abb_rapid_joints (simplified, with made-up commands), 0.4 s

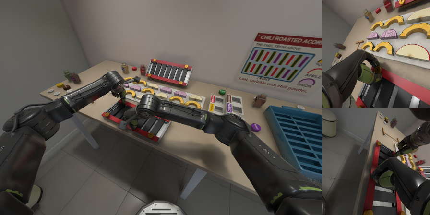R joints 67 7 -75 94 48 -71 33, 452 134 42, 0 1 -100, 65 76 1, 0, tips 15 48 122, 23 46 123, 5 47 124, -10 43 56, -22 42 51. L joints 76 32 -76 73 44 -77 65, 651 231 45, -1 1 -100, -92 -39 1, 24, tips 16 -29 123, 23 -68 125, 6 -68 124, -10 -40 65, -22 -40 59. Torso joints 417. Base. Head 0 44. Camera 103 1 510, 72 0 -69, 0 -100 0
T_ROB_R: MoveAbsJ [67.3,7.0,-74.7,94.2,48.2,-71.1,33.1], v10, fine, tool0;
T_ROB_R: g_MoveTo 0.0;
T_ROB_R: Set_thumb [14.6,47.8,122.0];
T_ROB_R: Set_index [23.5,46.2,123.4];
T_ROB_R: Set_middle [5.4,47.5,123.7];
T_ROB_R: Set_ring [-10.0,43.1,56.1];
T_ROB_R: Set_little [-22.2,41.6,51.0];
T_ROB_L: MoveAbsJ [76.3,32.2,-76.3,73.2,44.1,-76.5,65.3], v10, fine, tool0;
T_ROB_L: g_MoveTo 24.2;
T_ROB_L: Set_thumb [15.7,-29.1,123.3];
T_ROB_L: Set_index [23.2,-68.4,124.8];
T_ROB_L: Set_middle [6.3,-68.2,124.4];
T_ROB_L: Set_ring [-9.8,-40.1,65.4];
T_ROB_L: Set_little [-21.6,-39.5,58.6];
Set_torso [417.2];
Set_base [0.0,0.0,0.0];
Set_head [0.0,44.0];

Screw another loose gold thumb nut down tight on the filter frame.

T_ROB_R: MoveAbsJ [66.5,7.2,-75.7,93.5,47.6,-70.8,32.8], v30, fine, tool0;
T_ROB_R: Set_thumb [19.7,75.0,106.3];
T_ROB_R: Set_index [19.2,34.4,117.2];
T_ROB_R: Set_middle [4.6,34.2,115.4];
T_ROB_R: Set_ring [-9.8,42.6,56.7];
T_ROB_R: Set_little [-21.7,41.5,51.5];
T_ROB_L: MoveAbsJ [76.2,32.1,-76.3,72.8,44.1,-76.3,65.1], v10, fine, tool0;
T_ROB_L: g_MoveTo 22.4;
T_ROB_L: Set_thumb [14.7,-24.1,124.5];
T_ROB_L: Set_index [23.4,-61.0,125.4];
T_ROB_L: Set_middle [6.3,-60.9,125.2];
T_ROB_L: Set_ring [-10.2,-40.1,66.6];
T_ROB_L: Set_little [-21.5,-39.5,60.0];
